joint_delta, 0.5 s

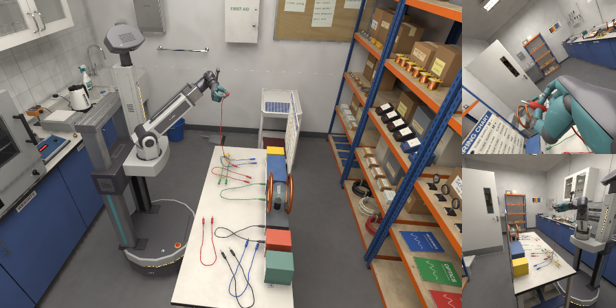R joints -32 123 57 -84 -104 140, 553 53 510, 85 -45 -26, -47 -88 -1, 0, tips 18 37 104, 20 58 103, 7 32 69, -8 29 64, -17 31 56. Torso joints 611. Base. Camera 650 -1371 1152, -4 81 -59, 100 6 1

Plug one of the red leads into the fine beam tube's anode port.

R490585559439512432500t502509494i501491495m500500500r500500499l501500501 B500500500
